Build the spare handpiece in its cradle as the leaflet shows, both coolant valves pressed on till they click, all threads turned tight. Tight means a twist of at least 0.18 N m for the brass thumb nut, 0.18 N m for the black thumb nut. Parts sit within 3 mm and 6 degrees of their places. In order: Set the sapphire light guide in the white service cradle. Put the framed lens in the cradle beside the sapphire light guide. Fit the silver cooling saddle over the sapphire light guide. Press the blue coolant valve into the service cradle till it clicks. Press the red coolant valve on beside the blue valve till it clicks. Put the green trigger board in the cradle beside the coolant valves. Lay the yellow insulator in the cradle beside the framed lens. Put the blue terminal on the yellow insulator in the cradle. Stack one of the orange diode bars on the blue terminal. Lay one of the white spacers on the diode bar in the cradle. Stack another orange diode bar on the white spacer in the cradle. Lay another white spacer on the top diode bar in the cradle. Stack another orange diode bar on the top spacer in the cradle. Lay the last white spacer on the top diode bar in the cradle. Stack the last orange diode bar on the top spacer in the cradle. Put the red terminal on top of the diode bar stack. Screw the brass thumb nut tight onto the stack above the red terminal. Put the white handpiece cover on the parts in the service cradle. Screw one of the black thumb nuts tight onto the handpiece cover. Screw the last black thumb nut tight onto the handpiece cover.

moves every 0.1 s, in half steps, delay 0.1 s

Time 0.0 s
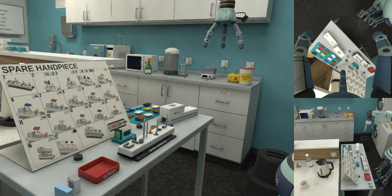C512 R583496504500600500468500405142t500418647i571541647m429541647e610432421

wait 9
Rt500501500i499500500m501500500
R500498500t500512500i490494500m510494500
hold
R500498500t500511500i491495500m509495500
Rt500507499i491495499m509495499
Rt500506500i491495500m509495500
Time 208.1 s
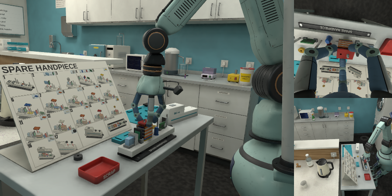C512 R505559428497600502417499444033t500476645i521511646m476512646e567434429

hold
hold
Rt500501500i497500500m504498499
Rt500501500i500500501m501500500
Rt500498500i502501500m498501500
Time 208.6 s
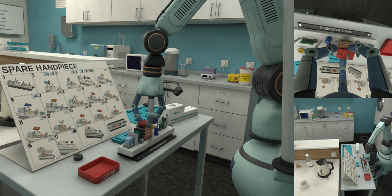C512 R505560428497600502417498444033t500476646i521511646m476512646e567434429

Rt500497500i502502500m498501500
hold
hold
hold
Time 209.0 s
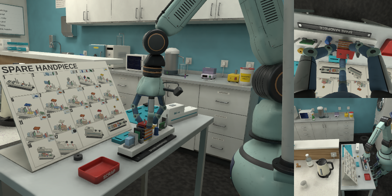C512 R505560428497600502417499445038t500474646i523512646m474514647e567434429

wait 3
R500490500
R500478500
R501460504500496500500
R504450514501490498500t500498501i500501500m501501500
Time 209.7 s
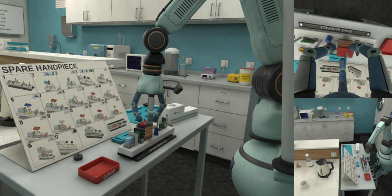C512 R505558428497600502417499444039t500473646i523512646m474514647e568434429

R505460533501480498500t500502500i496498499m506498499
R507482554501466498500t500501501i500501501m503499500
R510506574501452498500t500503499i496498499m505498498
R513520585501444496500t500500501i502501500m500501500
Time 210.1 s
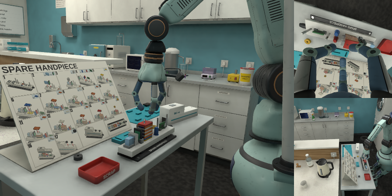C512 R506550435497600502427499432035t500474646i521512646m477513646e574432430

R515526592501440496500t500499500i501501500m500501500
R514526594502438499500
R514526596502436499500m499500501
R514528594501438498500
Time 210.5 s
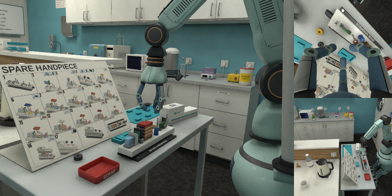C512 R509555454498600500462500407036t500473647i522513646m478513646e571433435

R511536584501444498500
R510546572502452499500i501500500
R505558545502470499500
R503562520502486501500
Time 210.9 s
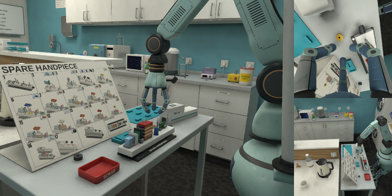C512 R512562472500600499503499400037t500473646i522513646m477513647e565437443

R500550506502494501500
R499530502
R500516500
hold
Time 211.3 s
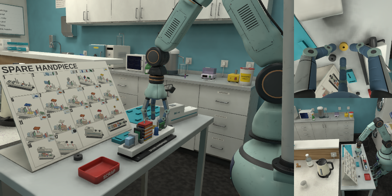C512 R512573475500600500510500400037t500473646i523513646m477513647e558442447

hold
hold
R499510498
R499520496
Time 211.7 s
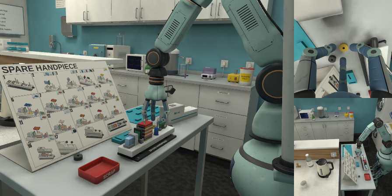C512 R512574475500600500510500400037t500473646i523513646m477513647e558442447

R499526496
R499522498
R500514500
hold
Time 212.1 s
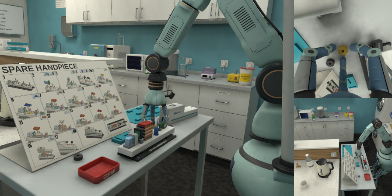C512 R512578474500600500510500400037t500473646i523513646m477513647e555444449

hold
Rt500506500i495497500m505497500
Rt500511500i491495500
Rm505497500
Rt500505500i496498500m505497500
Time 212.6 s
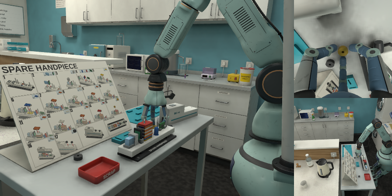C512 R512579474500600500510500400029t500478647i520511647m480512647e555445449

Rt500501500m503498500
Rt500503498i496497497m505497497
Rt500507496i491494495m508495495
hold
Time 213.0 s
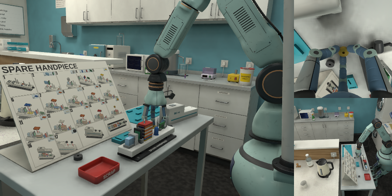C512 R512579474500600500510500400022t500482647i517510647m483510647e555445449

hold
Rt500506498
Rm507497497
hold
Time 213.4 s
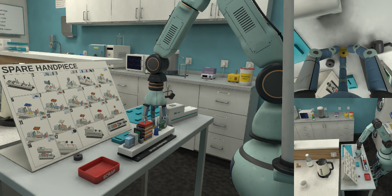C512 R512579474500600500510500400020t500483646i516509646m483509646e555445449

hold
R500490500
R499476498500498500500
R499454489500494500500
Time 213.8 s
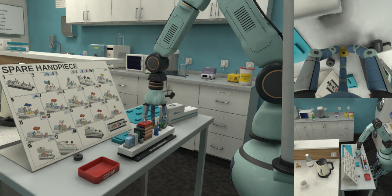C512 R512577474500600500510500400020t500483646i516509646m484510646e555444449

R495436480500486500500
R491430460500470500500
R486434440500456500500
R483446422500446500500
